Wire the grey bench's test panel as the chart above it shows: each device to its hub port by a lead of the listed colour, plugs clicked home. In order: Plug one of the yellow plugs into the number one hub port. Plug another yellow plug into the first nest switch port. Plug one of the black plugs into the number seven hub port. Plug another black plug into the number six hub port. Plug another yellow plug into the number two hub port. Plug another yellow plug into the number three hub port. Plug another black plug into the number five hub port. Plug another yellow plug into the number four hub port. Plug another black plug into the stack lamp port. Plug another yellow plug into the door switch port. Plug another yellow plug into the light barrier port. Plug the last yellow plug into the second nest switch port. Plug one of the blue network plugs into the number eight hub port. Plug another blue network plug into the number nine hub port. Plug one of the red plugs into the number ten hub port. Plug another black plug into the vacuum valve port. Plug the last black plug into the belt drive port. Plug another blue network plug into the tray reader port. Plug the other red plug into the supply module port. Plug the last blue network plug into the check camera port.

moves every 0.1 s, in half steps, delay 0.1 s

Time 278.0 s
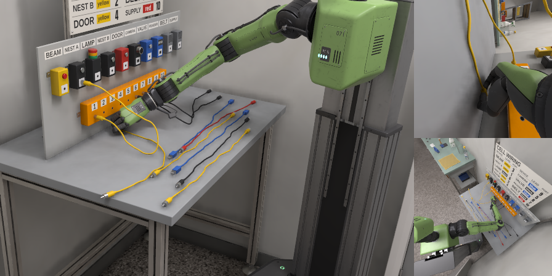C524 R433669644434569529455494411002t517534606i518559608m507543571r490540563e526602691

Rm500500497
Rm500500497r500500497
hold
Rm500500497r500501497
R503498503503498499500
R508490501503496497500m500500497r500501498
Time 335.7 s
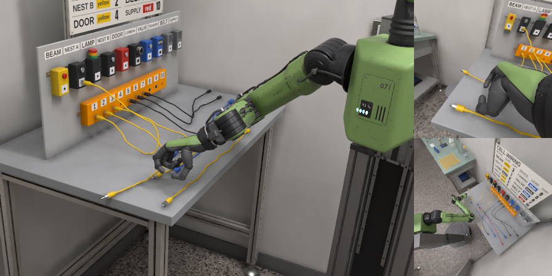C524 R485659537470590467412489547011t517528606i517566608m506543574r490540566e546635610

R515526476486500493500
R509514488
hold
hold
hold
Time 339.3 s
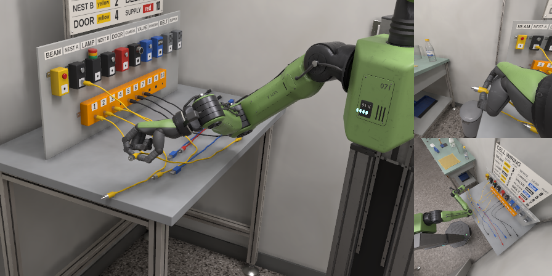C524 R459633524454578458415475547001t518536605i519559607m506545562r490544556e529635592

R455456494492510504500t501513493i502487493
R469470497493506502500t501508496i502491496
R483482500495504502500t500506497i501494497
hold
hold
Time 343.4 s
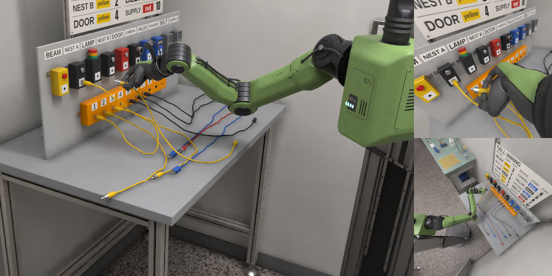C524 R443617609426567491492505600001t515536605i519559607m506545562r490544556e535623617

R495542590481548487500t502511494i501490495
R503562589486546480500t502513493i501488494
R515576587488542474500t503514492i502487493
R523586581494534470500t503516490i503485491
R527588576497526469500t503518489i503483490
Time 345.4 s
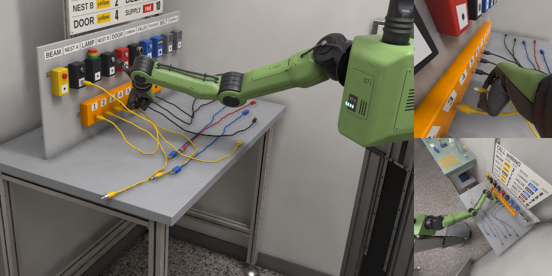C524 R444652648454588508546516588002t517535606i518558607m506545562r489544556e528617614

R497498501498502499500
R495496502496504500500
R492496504494504500500
R492498505496504500500
R492498505496502500500
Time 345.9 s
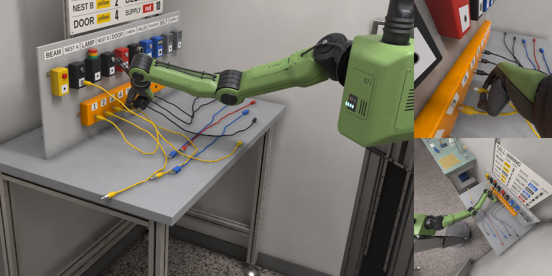C524 R443651649454589506548519586002t517535606i518558607m506545562r489544556e526614613

R492500505497502503500
R492500504
R494500504499500502500
R492498504497498501500
R492500504t502510495
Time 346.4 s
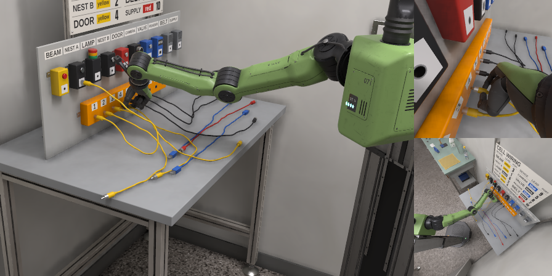C524 R441651649453588504548522585001t516535606i518558607m506545562r489544556e524612612

Rt502512494i502489494
R495502502t503514493i503488493
Rt503515492i503486492
Rt503517490i502484490
Rt502518489i500482488
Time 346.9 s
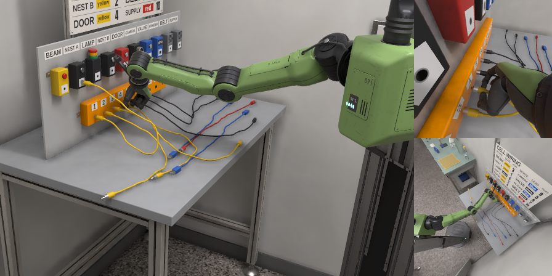C524 R441651650452588504548522585001t516536606i520559608m506545562r489544556e524612612

Rt504518489
R496498500499500502500
R495498502497500501500
R492498504497500501500
R490496505497500501500
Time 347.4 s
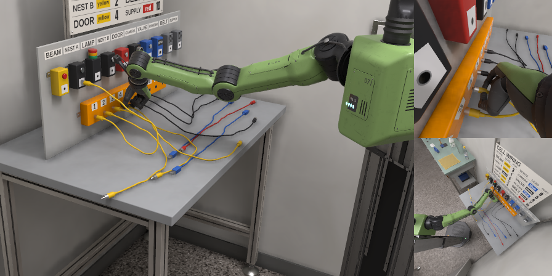C524 R440651650452588503548524585000t516537606i519559607m506545562r489544556e523611611

R488498504497500503500
R487500506
R485500505497498503500
R485500507497498503500
R483500506497498503500
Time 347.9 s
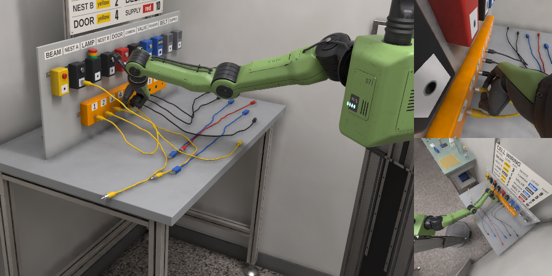C524 R439650650451587501548526584000t515537606i518559607m506545562r489544556e522609611

R486502508
R492502505
R497504503501498498500
R499504502
hold
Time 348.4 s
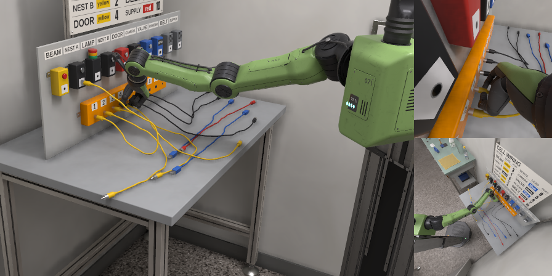C524 R439650650451587501548526584001t517536606i519559608m506545562r489544556e522609611

R499502504
hold
hold
Rt501511495i501490495
Rt500501500i500499500
Rt500499500i500501500
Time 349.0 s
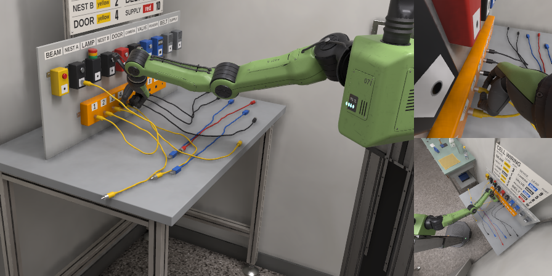C524 R439650650451587501548526584001t516536606i518558608m506545562r489544556e522609611

Rt500497500i500503500
Rt501497500
R497502501t501498500
hold
Rt500501500i500502500
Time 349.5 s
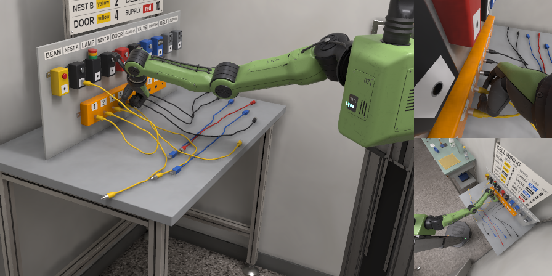C524 R439650650451587501548526584006t517532606i518561607m506545562r489544556e522609611

R499500502501498498500i501502500
R506494500
R511486500503500497500i501502500e506504507
R518480498506500496500e508516512
R524478494508500495500t500499500i499500500m500499503r500499502
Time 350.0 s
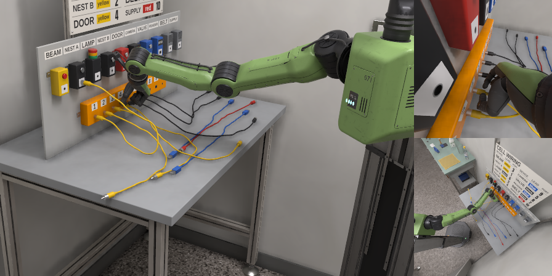C524 R441648650453588503549522584006t517533606i519563607m506545562r489544556e524610612

R529472491512502496500m500498507r500499505
R538480484513504499500t501498500i499500500m500499508r500499505
R545492476516506502500m500499507r500499505
R551506466519506507500m500500505r500499504
R555518454519504513500r501498504
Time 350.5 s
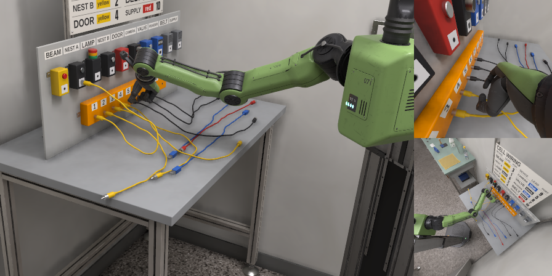C524 R451645645453587517552511585007t518531606i518563607m506543572r489542563e532619618

R556526446516500519500m500500502
R553530443511498521500r500499502
R548532445505496521500m500500501
R540530449501496522500r500500501
R533524457498496518500
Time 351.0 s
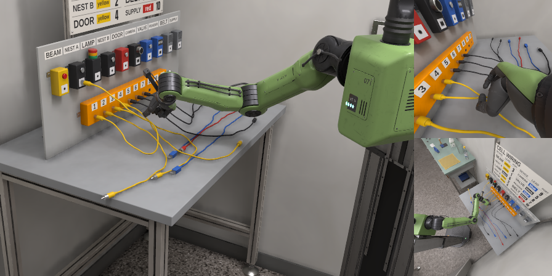C524 R463651632438575524548512587007t518531606i518563607m506543574r490540566e547629624

R523518468497496514500
R514512480497498508500
R506506489
hold
hold
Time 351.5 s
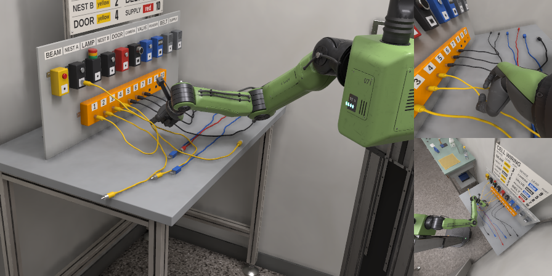C524 R467654627433571522546517587007t518531606i518563607m506543574r490540566e551631626

hold
R500498500
R500490500e500490500
R500478500e502478501
R501464498e502464501
R501456498e500458500
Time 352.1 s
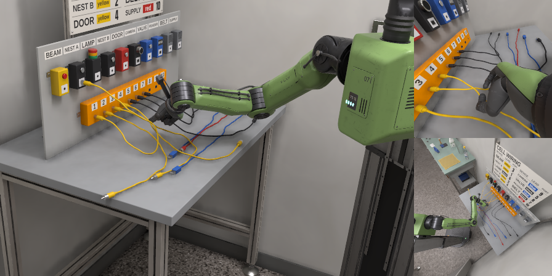C524 R467649627433571522546517587007t518531606i518563607m506543574r490540566e551627625

R500446500e497452501
R500444500e497452501
R500448500e499452502
R502452501e502454501
R502454501e502454501
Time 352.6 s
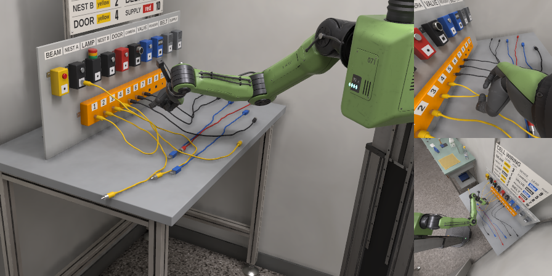C524 R467637627433571522546516587007t518531606i518563607m506543574r490540566e551615625

R500450500e499452502
R500452500e500454500
R500454500e502454501
R500454500e502454501
R500452500e500452500
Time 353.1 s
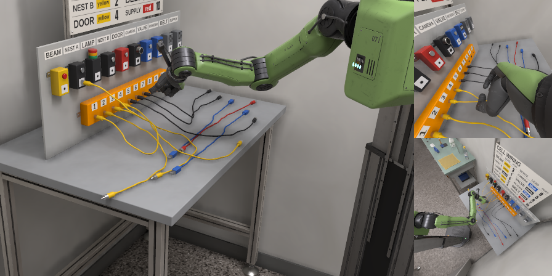C524 R467625627433571522546516587007t518531606i518563607m506543574r490540566e551603625

R500450500e499452502
R502452501e501452503
R502452501e501452503
R500456500e502454501
R500464500e504458500
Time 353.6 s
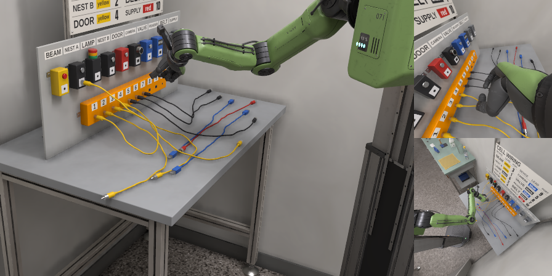C524 R467613627433571522546516587007t518531606i518563607m506543574r490540566e551590625

R501478498e504472500
hold
hold
hold
hold
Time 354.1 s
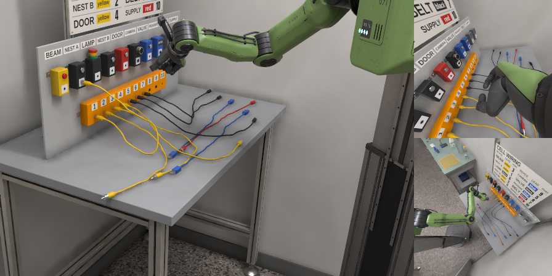C524 R467609627433571522546517587007t518531606i518563607m506543574r490540566e551587625

hold
R500498500 B500500499
R500498500 B500500494
B500500485
B500500474
B500500463
